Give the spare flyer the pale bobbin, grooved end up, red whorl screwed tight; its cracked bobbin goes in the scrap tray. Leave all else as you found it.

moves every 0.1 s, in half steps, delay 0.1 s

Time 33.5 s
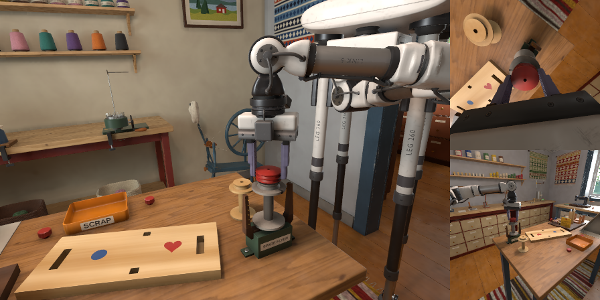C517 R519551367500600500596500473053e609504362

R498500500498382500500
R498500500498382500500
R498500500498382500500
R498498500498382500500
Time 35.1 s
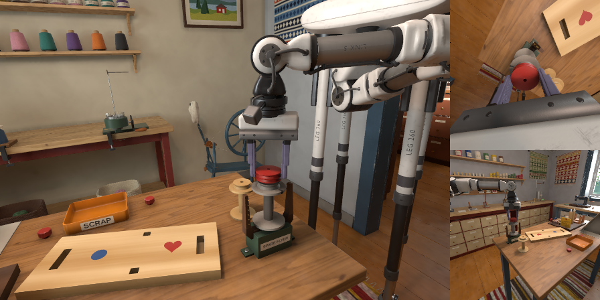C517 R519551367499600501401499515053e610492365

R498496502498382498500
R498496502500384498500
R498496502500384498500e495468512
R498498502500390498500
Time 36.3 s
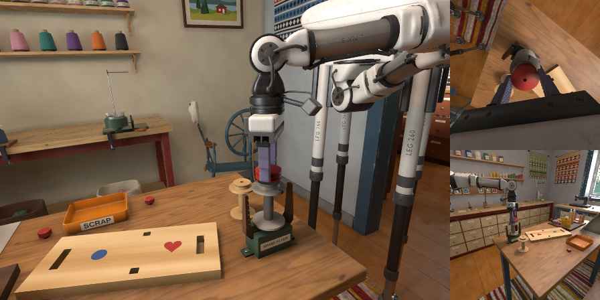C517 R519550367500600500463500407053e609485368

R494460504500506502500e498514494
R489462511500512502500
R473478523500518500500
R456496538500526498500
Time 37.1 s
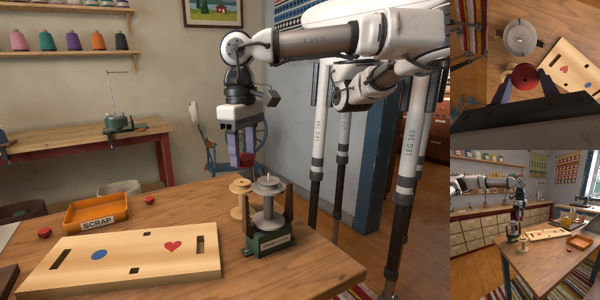C517 R503550381500600500431500428053e592490366

R427566562500564500500
R431570561500564500500
R435576559502564502500
R437580555500564502500
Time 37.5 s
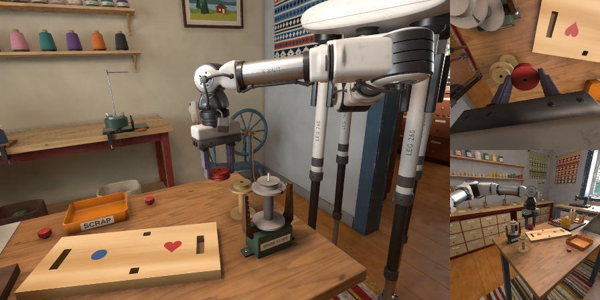C517 R490562392501600500408501460053e579497366

R440586551500560502500e429560514
R446588547500556500500e431562517
R458588536500548500500
R469582528500540502500
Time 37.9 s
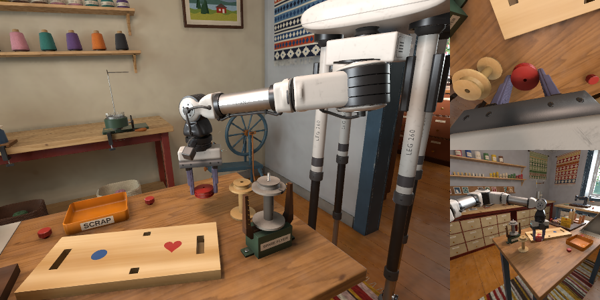C517 R478581403501600500400501504053e561511370

R483566517500526502500
R492548506500516500500
R498532500
R500524500
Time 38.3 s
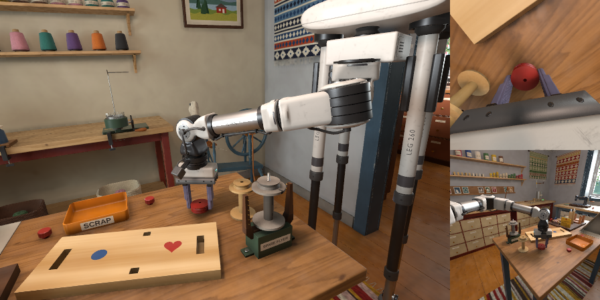C517 R476592405500600500402500518053e558516371

R500512500
hold
R500502500500500500500
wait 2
R500502500500500500517
hold
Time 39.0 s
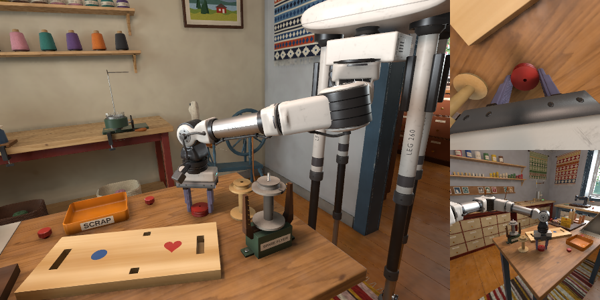C517 R476594405500600500402500518053e558518371

hold
hold
hold
hold
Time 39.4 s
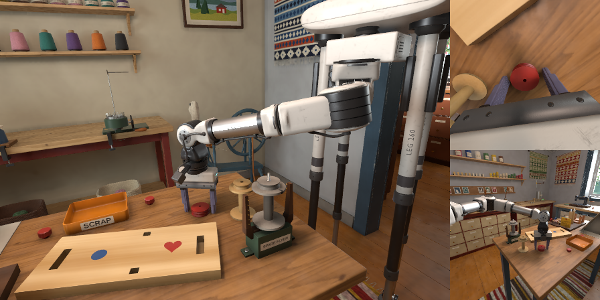C517 R476594405500600500402500518070e558518371

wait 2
R500480498
R502458498
R504432494494506504500
R507416490488512507500
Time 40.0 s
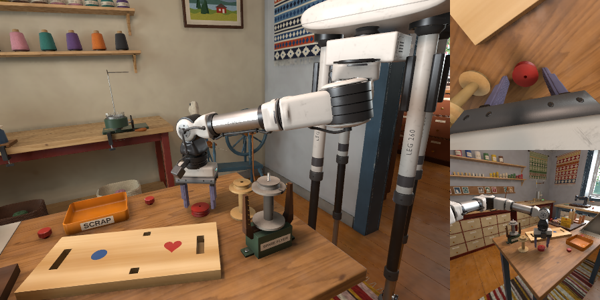C517 R476589405500600500402500518070e558516371

R519404479481518511500
R530400468477520513508
R542404458473524517500
R550410452469526518515
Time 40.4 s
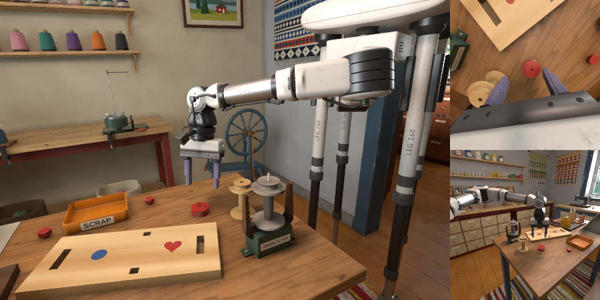C517 R481567399488598484406494533078e569499369

R555418447467528518500
R559422443467528518505e605464485
R563430441469530518500e617490482
R567436439469528518500e625518480
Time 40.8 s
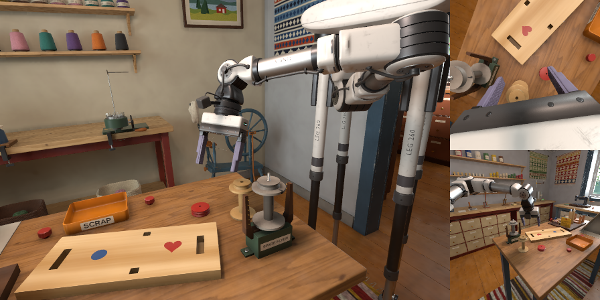C517 R492553389473591468414492550090e584491367

R571444434469528518500e636522489
R575450434469526518500
R575464434471524517500
R573482438475522515500
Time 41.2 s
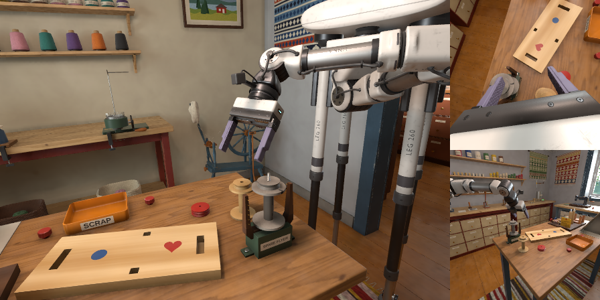C517 R506542376455578456426495567090e612494365

R560506449481518511500
R542526464484514509500
R523536479488510507500
R511534489492506504500
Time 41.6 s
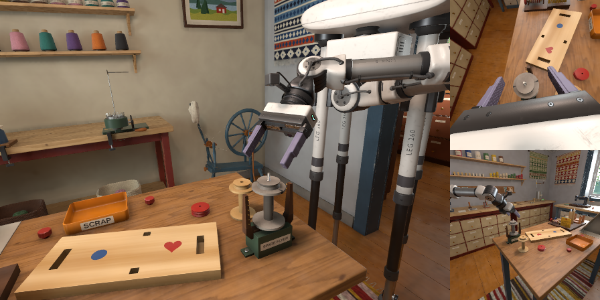C517 R517543367443567453435499576090e636501369

R504520498
R500508500
R500502500500500500500
hold
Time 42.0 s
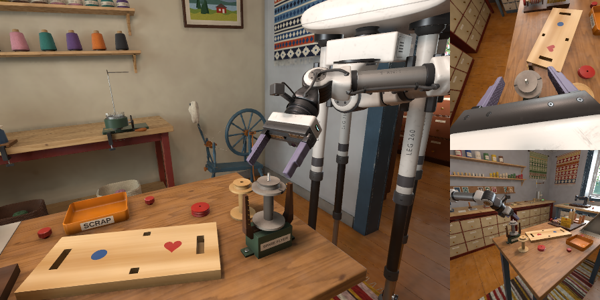C517 R518547366442566452437500577090e639506370

R500500500
R498510498500500500496
R496526496
R494544494
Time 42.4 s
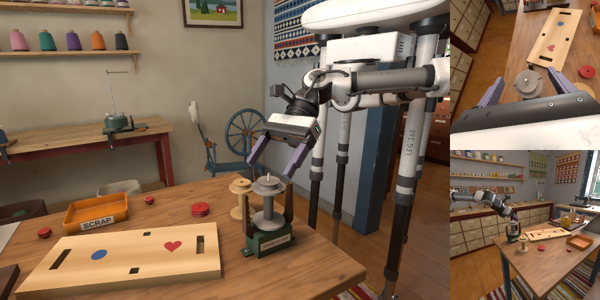C517 R518548366441565452437500578090e639506370

R494552492
R494552494
R494544496e490520494
R496530498e494512496
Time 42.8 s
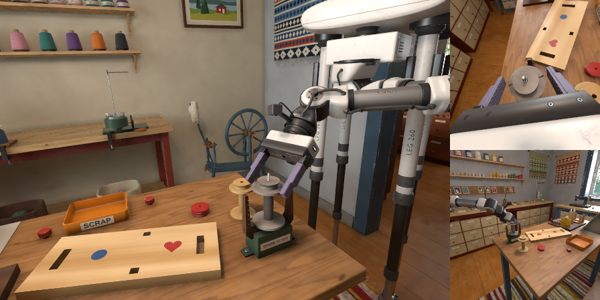C517 R516559365441565452437500578086e638514368

Re500508498
hold
hold
R500500500500500500476
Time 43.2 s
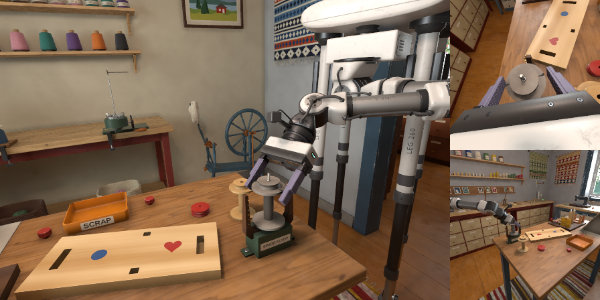C517 R516561364441565452437500578086e637515367

hold
hold
R500500500
hold
hold
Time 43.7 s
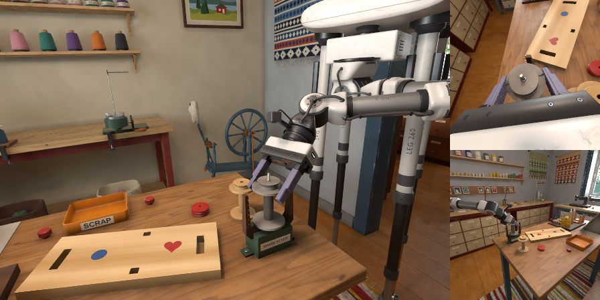C517 R516561364441565452437500578069e637515367

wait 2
R500484500500500500490
R500464500
R500438500
R500422500e502446510
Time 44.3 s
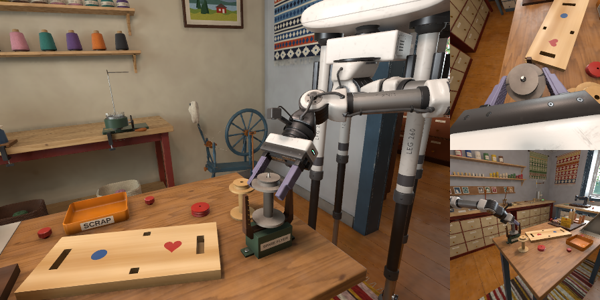C517 R516558364441565452437500578069e638513368

R500414500e505438514
R500412500
R500414498
R500422498
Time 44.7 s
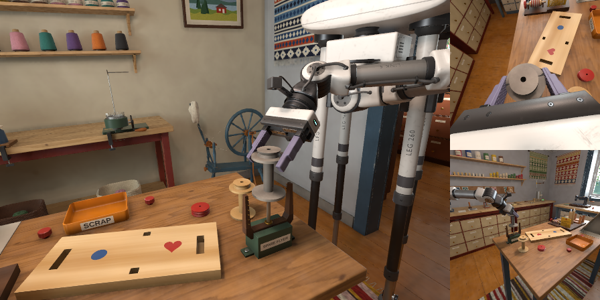C517 R516541365441565452437500578069e638502370

R500442500
R500458500
R500478500
hold
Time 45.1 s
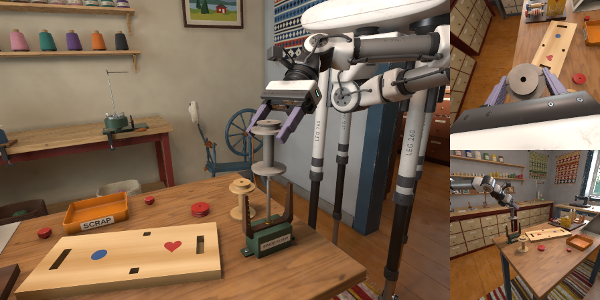C517 R516529365441565452437500578069e639496372

hold
hold
R486494505
R470488509500502500500
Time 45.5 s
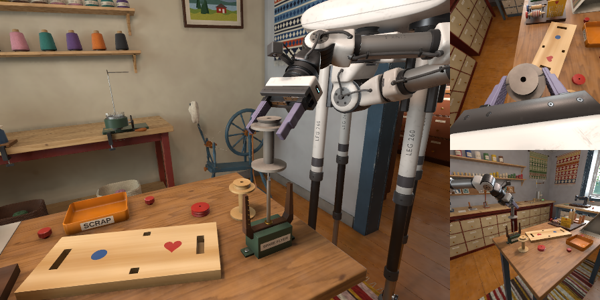C517 R516528364441565452437500578069e639495372

R447492517500506500500
R427502522500508500500
R407510529500510500500
R398518533500512500500
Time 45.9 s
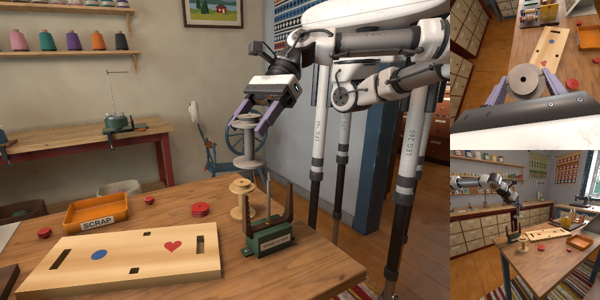C517 R502527369439566455441500581069e624493367

R392522535500514500500
R394524535500514500500e395500487
R394524533500514500500
R394526533500514502500
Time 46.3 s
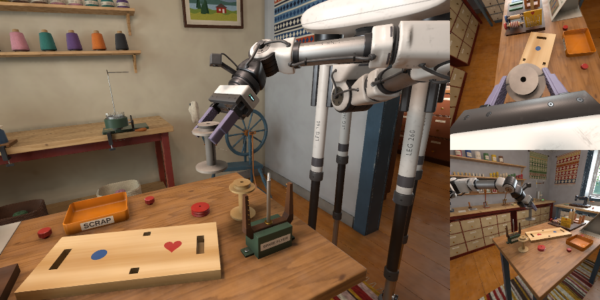C517 R480532376436566461449500586069e602493364

R394530535500516502500
R394532535500516502500
R396532535500516500500
R396534533500518500500
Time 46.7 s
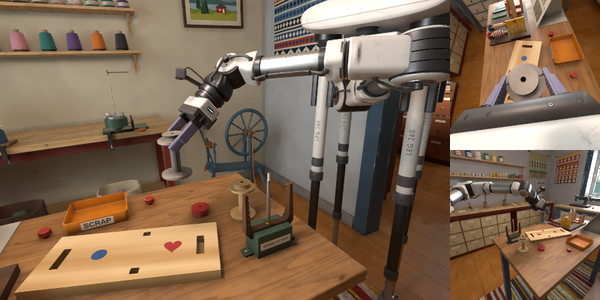C517 R459538383432566468458500591069e582498365

R396534533500518500500
R398536533500516502500e415526524
R407534531500514502500
R421530526498512502500
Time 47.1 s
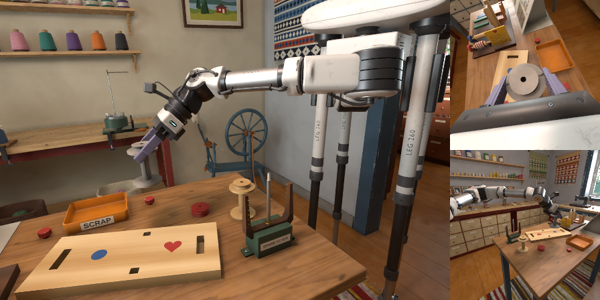C517 R440544389429566475467500594069e568503368

R441522519500510500500
R459516514500506500500
R478508505500504500500
hold
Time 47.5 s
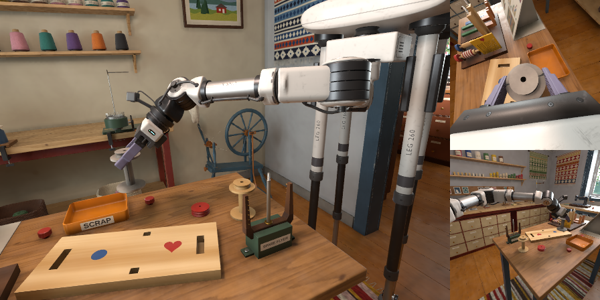C517 R429549393427566479473501596069e557507373

hold
hold
hold
R484506507
R467512512500502500500
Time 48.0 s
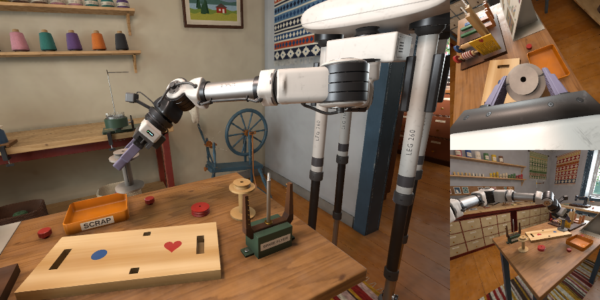C517 R429549393427566480473501596069e557507373

R443522521500506500500
R427528526500510500500
R415536530500512500500
R411544530500512500500
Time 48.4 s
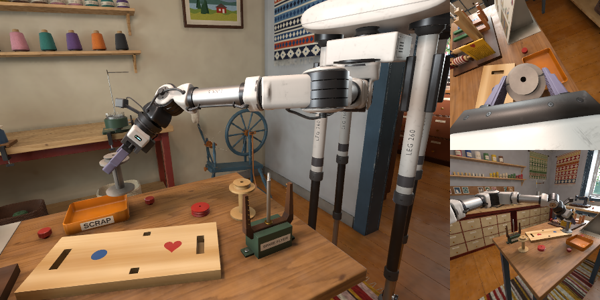C517 R419552396427566482477500597069e548511378

R415552530500512502500
R427556528500512502500
R449558519500510502500
R470556509
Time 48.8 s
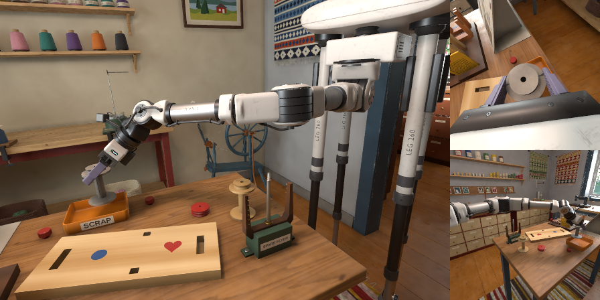C517 R402563402426566489485500599069e534519390

R488550503
R498542502
R500532500
R500524500
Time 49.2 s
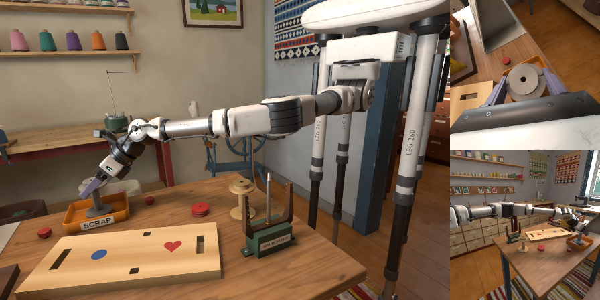C517 R398574404425565490487500599069e531526394

R500512500
hold
hold
R500504500500500498500
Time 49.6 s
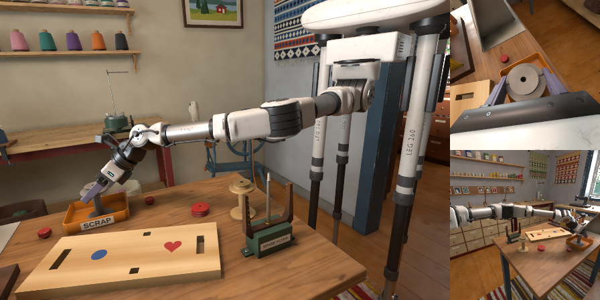C517 R398575404425565490487500599069e531527394

hold
hold
R500504500500500500521
hold
hold
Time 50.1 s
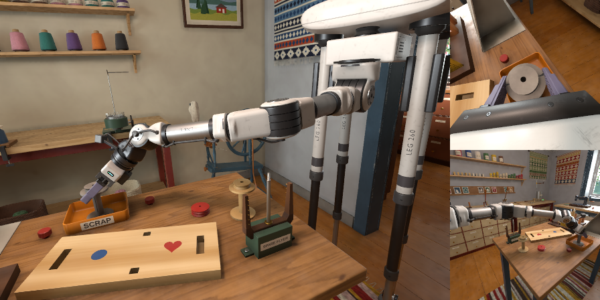C517 R398576404425565490487501599069e531527394

hold
hold
hold
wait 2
R502480500
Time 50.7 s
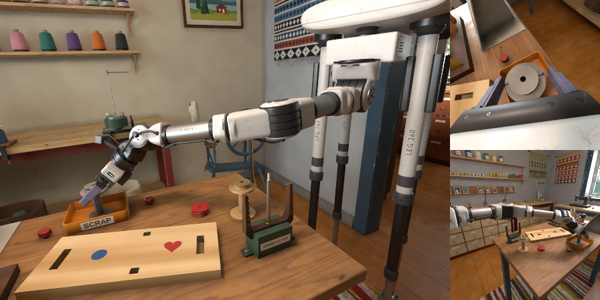C517 R398576404425565490487501599090e531527394

R502460500
R510446500
R524450499
R554452495500502500500e546462450
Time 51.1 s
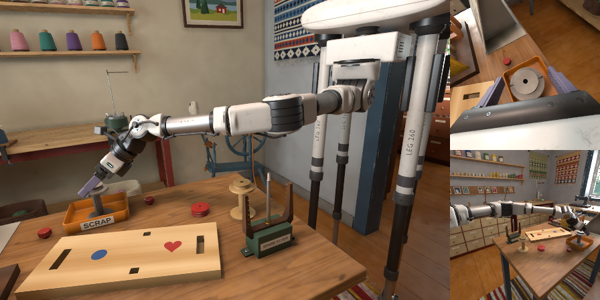C517 R400567404425565490488501599090e533522391

R580456496
R602462497
R610470499502504498500
R616476496
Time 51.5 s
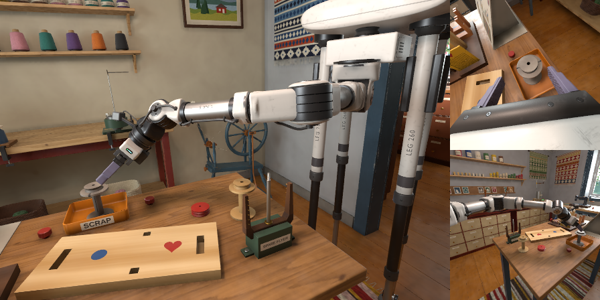C517 R416560403425565491488501599090e544516381

R618480496500504500500
R618484498500504500500
R618490498
R618490496502504498500e604480463
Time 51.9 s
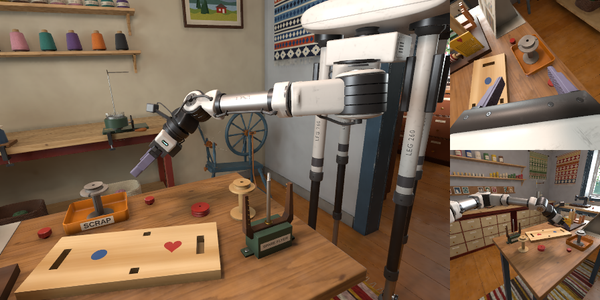C517 R443556402425565493491501600090e568511367

R620492496e609482469
R620496496500504500500e613486474
R620500498500504500500
R618502498
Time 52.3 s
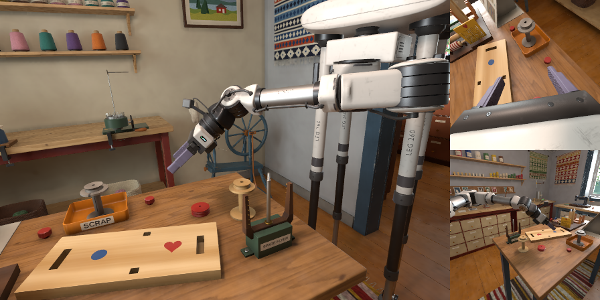C517 R467555402424565495494501600090e591509361

R618504498502504498500
R618508498e622496504
R616514496502504500500e627496514
R606522497e621506518
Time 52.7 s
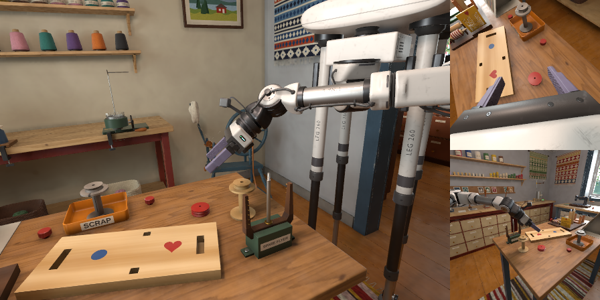C517 R487555401425566497496500600090e609509361

R592530497500502500500
R562532499
R536532500
R514520499
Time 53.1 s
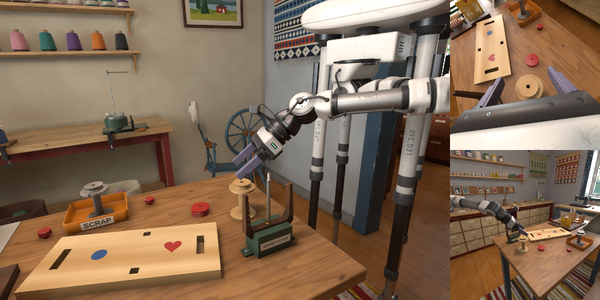C517 R504561401424565497497500600090e629511365

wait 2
R500500500
hold
R498510500500502500496
R496528500
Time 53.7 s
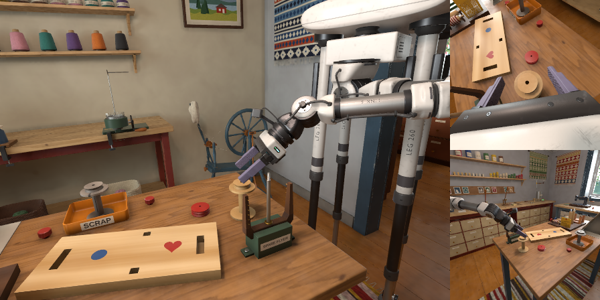C517 R505563401424565498497500600090e631513365

R492544498
R492554498
R492552500e488538497
R494544500e488532499
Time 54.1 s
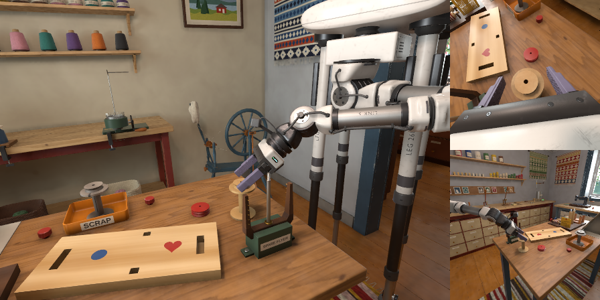C517 R504570400424565498498500600086e630520365

R496528500
R498512500
hold
hold
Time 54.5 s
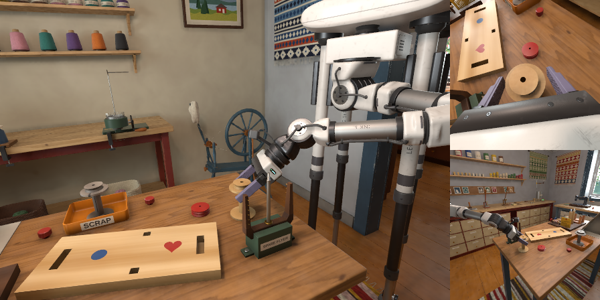C517 R503577400424565498498500600086e629525364

R500500500500498498476
hold
R500500500500500500500
hold
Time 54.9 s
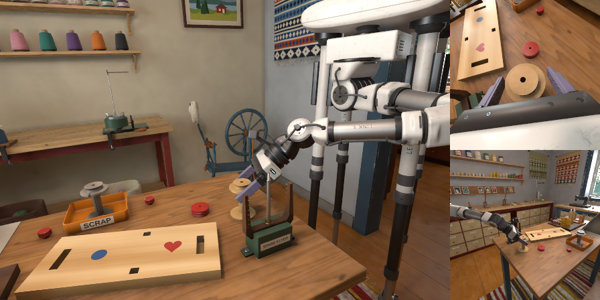C517 R503577400425566498497500600081e628525364

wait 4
R500500500500500500490
hold
hold
hold
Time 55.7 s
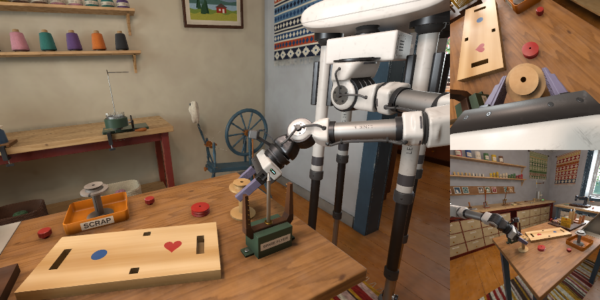C517 R503577400425566498497500600069e629525364

hold
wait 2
R500480500500498500500
R500456498500494500500
R502426492500488500500
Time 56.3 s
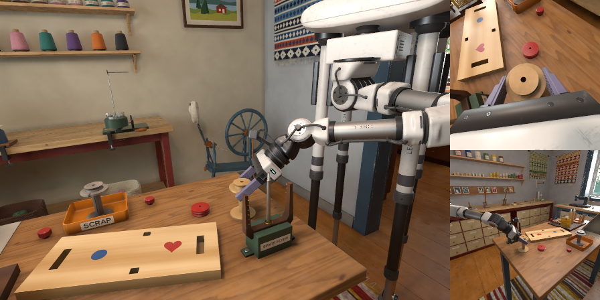C517 R503576400425566498497500600069e628525364

R505408486500482500500e496440502
R509394476500474500500e498426504
R510390467500470500500e504424506
R516388457500466502500e511430511
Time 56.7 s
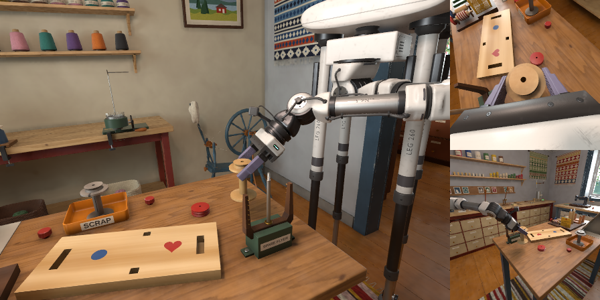C517 R504559398426566489485500599069e628513364

R519394447500464502500e511432517
R523400437500464500500
R527406429500464500500
R532418420500466500500
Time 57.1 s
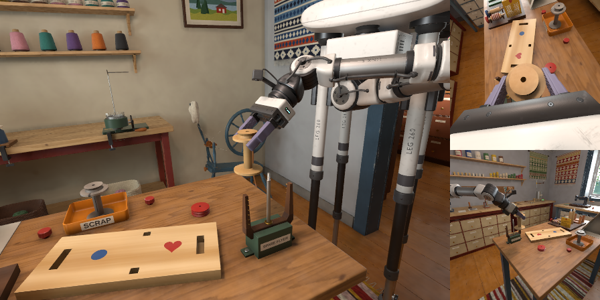C517 R507537387430566471462499592069e631499367

R534432416500468500500
R530458420500476500500
R525484433498482500500
R518514455498486500500
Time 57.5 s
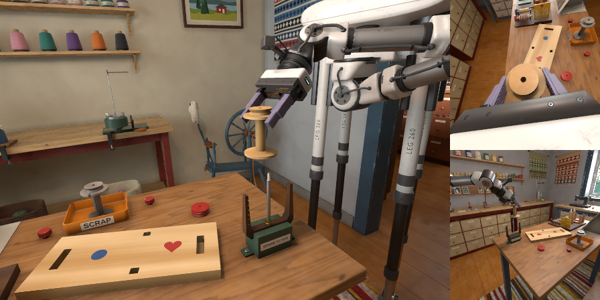C517 R514523370439566457442499581069e638493372

R511530473500490500500
R506536490500494500500
R502532496
R500520500
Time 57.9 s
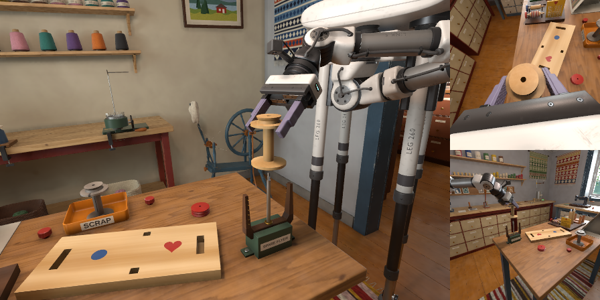C517 R516528365441566453437499578069e639495372

hold
R500500502
hold
hold
R500502500
